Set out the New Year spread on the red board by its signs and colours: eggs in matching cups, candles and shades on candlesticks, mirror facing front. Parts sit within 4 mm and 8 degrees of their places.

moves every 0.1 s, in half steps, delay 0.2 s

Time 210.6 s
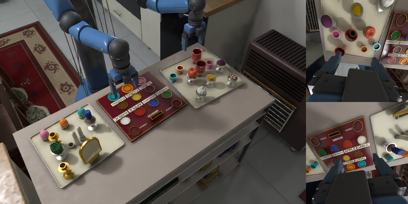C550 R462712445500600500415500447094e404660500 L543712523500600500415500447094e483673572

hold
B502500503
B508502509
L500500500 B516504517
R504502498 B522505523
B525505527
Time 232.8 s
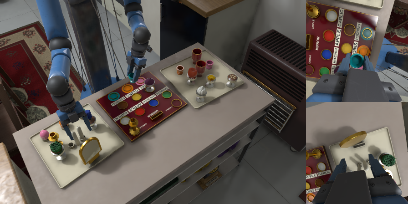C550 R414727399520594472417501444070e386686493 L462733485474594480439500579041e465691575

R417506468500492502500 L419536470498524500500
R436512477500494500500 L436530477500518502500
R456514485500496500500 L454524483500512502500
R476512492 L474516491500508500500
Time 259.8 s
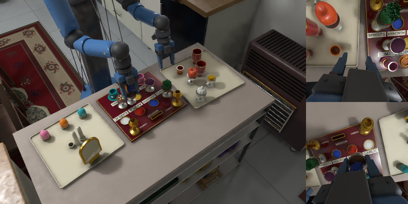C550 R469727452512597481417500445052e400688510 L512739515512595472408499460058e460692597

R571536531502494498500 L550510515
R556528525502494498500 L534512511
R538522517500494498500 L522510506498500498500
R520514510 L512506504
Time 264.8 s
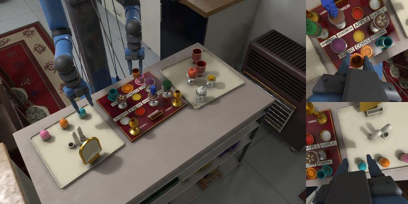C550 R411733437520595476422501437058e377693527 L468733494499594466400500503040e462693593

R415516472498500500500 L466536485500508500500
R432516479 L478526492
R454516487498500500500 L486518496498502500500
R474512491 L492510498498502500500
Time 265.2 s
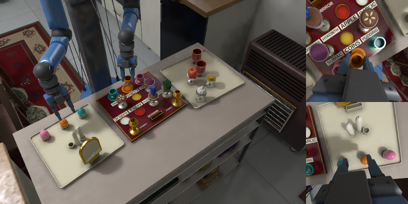C550 R391737431521594474422500437058e378693526 L458742490497594467400500510040e462692589

R488508496 L496506500
hold
hold
R500500500 L500500500
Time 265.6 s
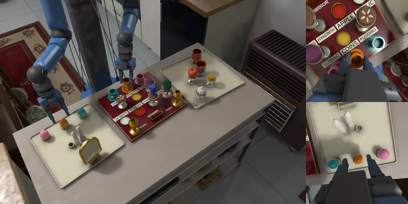C550 R386740429521594473422500437058e378693524 L457744489497594466401500511040e462692589

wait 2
R500514500 L498508500
R502528500 L498516500502502500500
R502542500 L500518500
R500550500 L500516500
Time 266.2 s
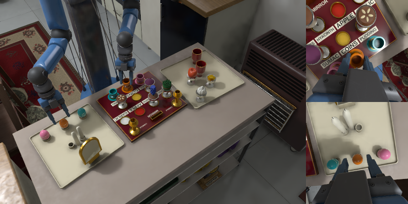C550 R386742429521594473422500437058e378693524 L456745489496594466401500511040e462692589

R500540500 L500516500
R500526500 L500512502
R500512500 L500506502
hold
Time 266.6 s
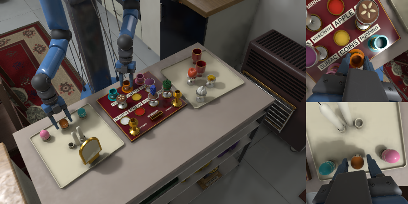C550 R386751429521594474422500437058e378693525 L456749489496594467401500511040e462692589

hold
R500500500500502500477 L500500500500500500517
hold
hold
hold
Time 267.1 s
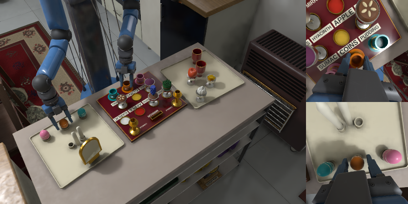C550 R386752429521594473422500438058e378693525 L456750489496594467401500511040e462692589

hold
hold
R500492500 L502492500
R500482502 L504482498
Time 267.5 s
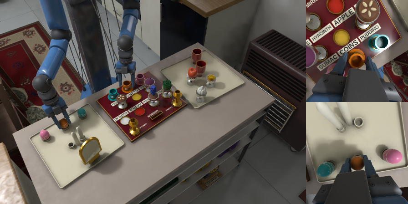C550 R386752429521594473422500438040e378693525 L456750489496594467401500511057e462692589

R502466504 L512466498500496500500
R508446506 L522446496500494500500
R524440520 L540438491500492500512
R547446539 L560436485502486500500
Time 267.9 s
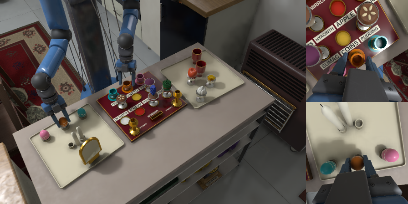C550 R386748429521594473421500438039e378693525 L458745489497594466401500510057e462692589

R567458553 L580448484502480500500
R575474559 L592468482502478500500
R577488564500498498500 L598480480502478500500
R577496564 L598482478502476500500
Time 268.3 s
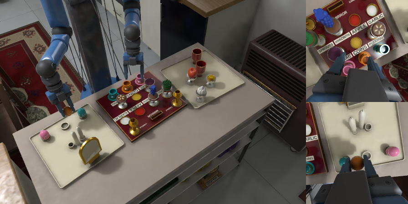C550 R396737437520594473421499438039e377692532 L471732486500594467400500500069e463692584

R577498564 L598484478502476498500
R577498564 L600486478502476498500
R577498564 L600488480500476500500
R579498564 L600490480500476498500
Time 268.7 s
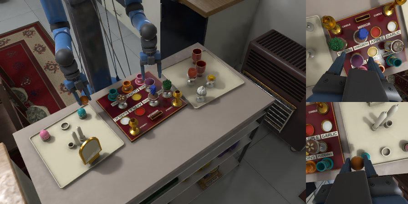C550 R411735450521594473422499438039e372691541 L490729482504595468401499484069e467690575

R579496562 L600492480500476498500
R577498562 L600492478500476498500
R577498564 L600494478498476498500
R579498564 L600494478498476498500
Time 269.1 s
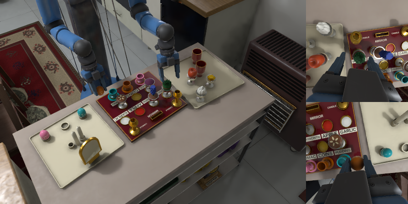C550 R430734466521594473422499438039e365690541 L515726477511595471407500464069e475687565

R577500562 L596498480498476498500
R573506557 L592502482498478498500
R561510547 L576508483498482498500
R543514535 L556512487498486498500
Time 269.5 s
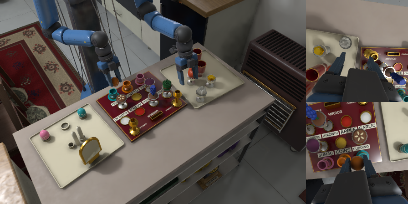C550 R447734480521594472422499438039e365691533 L538725473517595472415500447069e486681556

R526514523 L534514493498492498500
R514510512 L516508496498496500500
R506504504 L506504500500498500500
R502500502
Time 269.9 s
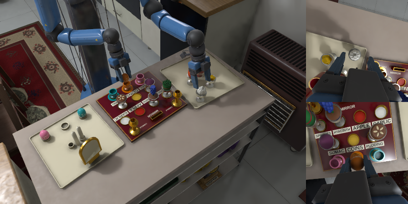C550 R457737488521594473422499438039e369692529 L552728470521594473421500439069e493676551

hold
hold
R500500500
hold
hold
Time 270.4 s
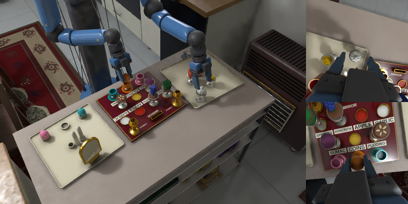C550 R458737489521594473422500438039e370692529 L552729470521594474422500438069e493675550

R498504502502500500500 L500512500
R498510504504500502500 L502526502498500498500
R498518502 L502542502
R498520500 L502556500
R498516500 L502558500
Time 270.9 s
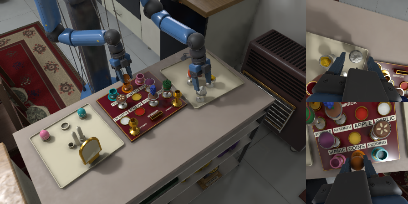C550 R457739490520595475422500438039e370692529 L553733470522594473422500438069e493676551

R500512500 L500550500
R500510500 L498536500
R500508502 L498522500
L500510502
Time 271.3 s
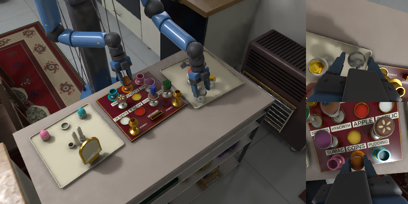C550 R457743489520595475422500438039e369692529 L553745470522594473422500438069e494675550

R500502500 L500502502
R500500500
R500500500500500500518 L500498500500500500478
hold
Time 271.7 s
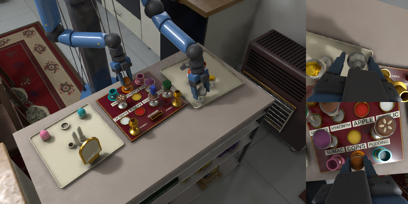C550 R457744490520595475422500438039e369692529 L553747470522594473422500438069e494674549

hold
hold
hold
hold
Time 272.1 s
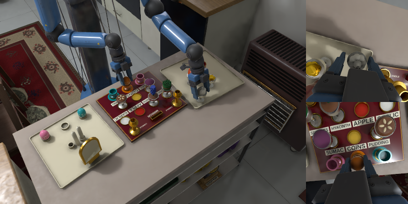C550 R457744489520595475422500438044e369692529 L553747470522594473422500438065e494674549

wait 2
R500496500 L500498500
R500486500 L500488500
R498472500 L498472498
R490450494500502500500 L488454498
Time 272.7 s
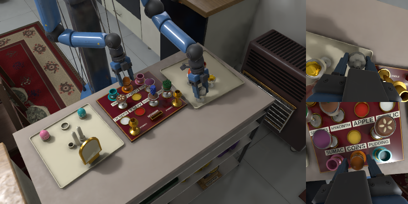C550 R457743489520595475422500438057e369692529 L553747470522594473422500438051e494674549

R476436482 L476438494
R451452461500504500500 L458428485500502500500
R427478441500506500500 L440424479500506500500
R415496430500508500500 L432426477502506500500
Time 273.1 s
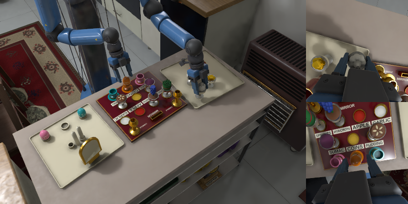C550 R455733488520595475421500438057e369692529 L550737469522594473422500438051e492676551

R415502430498508500500 L428432475502506502500
R415506430498506502500 L419456470500506502500
R417508430498506502500 L411482466500506500500
R417508430498508500500 L405496466500508500500
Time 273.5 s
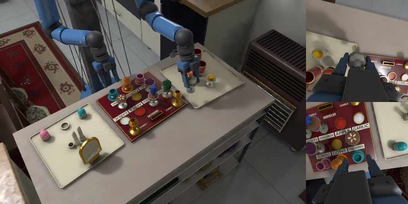C550 R438731473520594474418501442057e364691536 L536721464520594472419500441051e486678550

R415508430498508500500 L403500464500508500500
R415508430498508502500 L405508464500508500500
R415508428498508502500 L405514466500508500500
R415508428500508500500 L407522466500508502500
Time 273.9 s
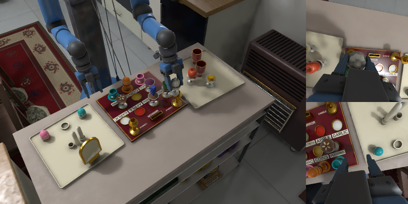C550 R419733458518594472416501446057e368691542 L515719456519594471416501446051e478678547

R415508428500508500500 L409528466498508502500
R415508430498508502500 L409530468498508500500
R415508430498508502500 L407532468500508500500
R415508430498506500500 L409532468500508500500
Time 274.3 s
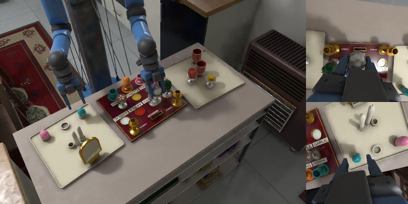C550 R401734442517594471413501451057e376692536 L494724449517594470413500451051e471678544

R415508428500506500500 L411534468500508500500
R419508432500508502500 L415534468500506500500
R425510437498508502500 L421532470500506502500
R441514451 L438526479498506502500
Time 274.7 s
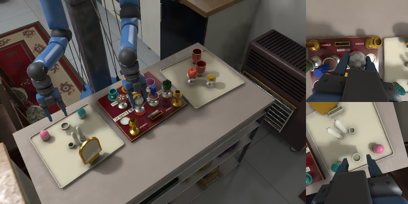C550 R382736426516594470410501456057e377692523 L474732441516594469410501456051e463674539

R459514465500504500500 L458520487
R476510482 L476512494500502500500
R488506492 L488506496
hold
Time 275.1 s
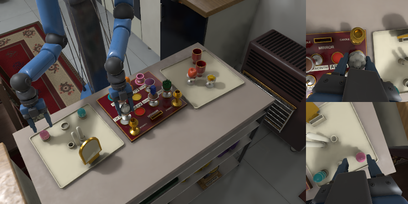C550 R369739415515594469409501459057e375691511 L460738436514594468409500459051e457670533

L500500500
R500500500
hold
hold
R500514500498500502500 L500506502
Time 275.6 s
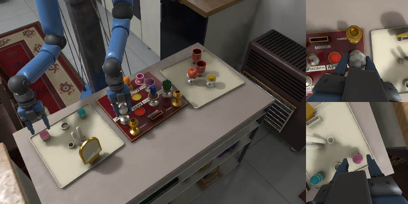C550 R367740414514594469408501460057e374691510 L458739435514594469408500460051e457668532

R502528500 L500514502
R502540500 L500516500
R500548500 L500514500
R500540500 L500514500
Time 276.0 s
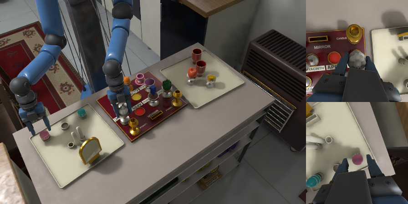C550 R367744413513594468408500460057e375691510 L458741436514594469408500460051e457668532

R500524500 L500510500
R500510500 L500504502
hold
R500500502
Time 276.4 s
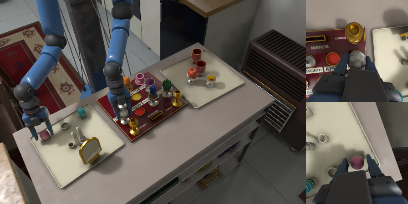C550 R367752413514594468408500460057e375691510 L458744435514594469408500460051e456667530

R500500502500500500478 L500500500500500500519
hold
hold
hold
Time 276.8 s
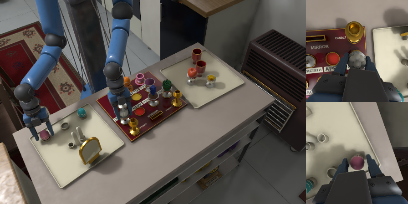C550 R367752413514594468408500460057e375691510 L458744435514594469408500460051e456667530

hold
hold
R500496500 L500496500
R500486500500500500495 L500488500
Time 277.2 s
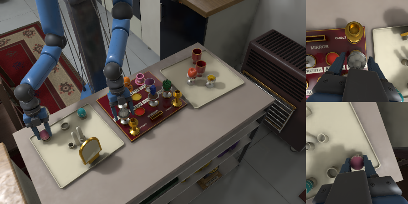C550 R367753413514594468408500460040e375691510 L458744435514594469408500460070e456667530

R500474500 L500476502
R506454506 L502458502
R518440516500498500500 L506442504
R543446535500492500500 L520432512
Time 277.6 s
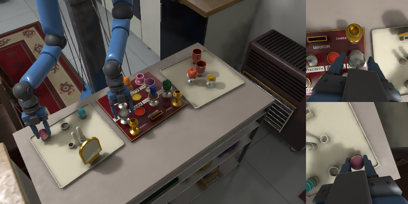C550 R367748413513594468408500460039e375691510 L458741436514594469408500460070e457668531

R567462553500486500500 L538430521500498500500
R577476564500484500500 L559448531500496500500
R581484566500482498500 L577470542500494500500
R583488566500482498500 L583484544500494500500
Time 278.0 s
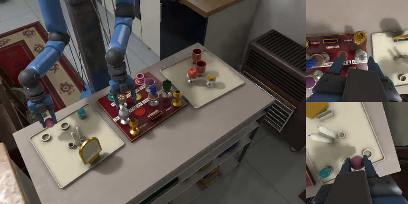C550 R378738422515594469411499453039e377692518 L464726439514594468409500459070e459672536

R581490566502484500500 L583486544500494500500
R579490564502484500500 L585490544502494500500
R581488564500482498500 L585494546502494500500
R581488566500482498500 L583498544500494500500
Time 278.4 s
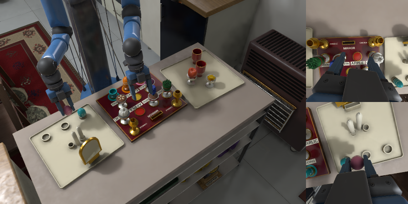C550 R396735437519594472418499443039e377692531 L483722449515594469411500455070e465678545

R581488566500482498500 L583500546500494498500
R581488566500484498500 L585502546500494498500
R581490566502484498500 L583506544500494500500
R581490564502482500500 L583512544500494500500
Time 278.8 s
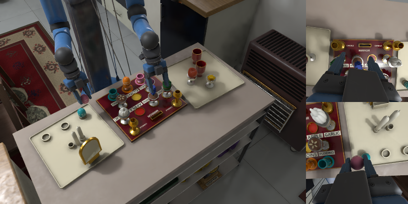C550 R414732452523594474427499432039e373691540 L502721459517594470413500451070e472682552

R581488564500482500500 L583514544500494500500
R581488566500484498500 L583518544502494500500
R581488566502484498500 L583518544502494498500
R583488564502482498500 L583516544500494498500
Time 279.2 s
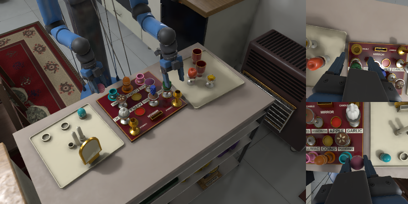C550 R432730467525594477436499423039e367691540 L520724469517594471415499447070e477684558

R583490566500482498500 L583516544500494500500
R583494566500482500500 L583516544500494500500
R583496566502482500500 L583516544500494500500
R583498566502484500500 L583516544500494500500
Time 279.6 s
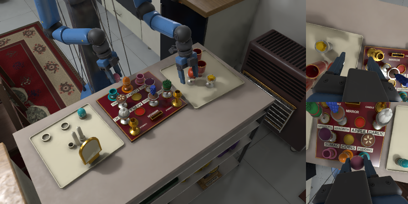C550 R449728482529594481446499416039e366691534 L539728479519594472417500444070e483684561

R581504566502484500500 L581516544500494498500
R573520557500484498500 L575516541500494498500
R561538547500486498500 L567516537500494500500
R543544533 L551516529
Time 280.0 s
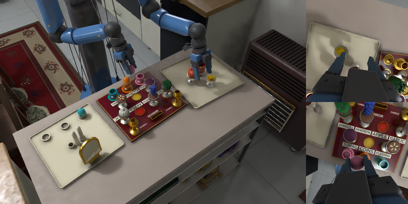C550 R467728496530594485457499410039e374692527 L557732489520594473420500440070e490683563

R526538521502496500500 L534514519500498498500
R512526510502496500500 L518510510
R506514504 L508504504
L502502502
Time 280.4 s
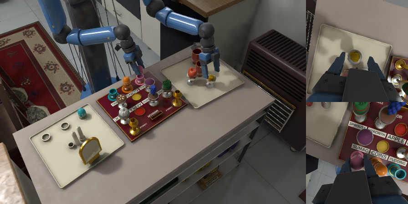C550 R475737503531594487463499407039e379693526 L568736495521594473422500438070e495681564

hold
hold
R500500500
hold
hold
